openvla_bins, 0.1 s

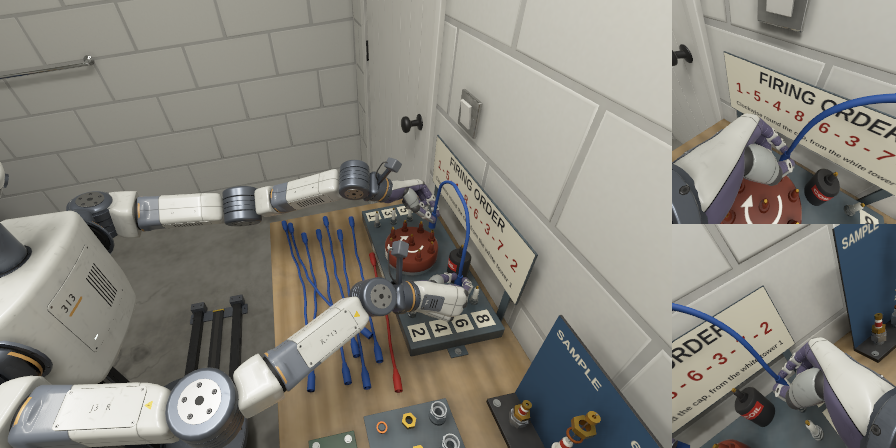R 263 119 757, 55 -19 81, 81 33 -48, 1, tips 15 36 124, 16 59 126, 7 45 63, -10 43 56, -22 42 51. L 237 -21 863, 66 74 11, -57 59 -57, 0, tips 15 -37 124, 16 -59 125, 7 -45 63, -10 -43 56, -22 -42 50. Base. Camera 1580, -10 -74 -67

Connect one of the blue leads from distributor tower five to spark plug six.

128 129 129 128 128 128 0 128 128 128 128 128 128 128 128 128 128 128 128 128 128 128 129 130 129 128 128 128 0 128 128 128 128 128 128 128 128 128 128 128 128 128 128 128 128 128 128
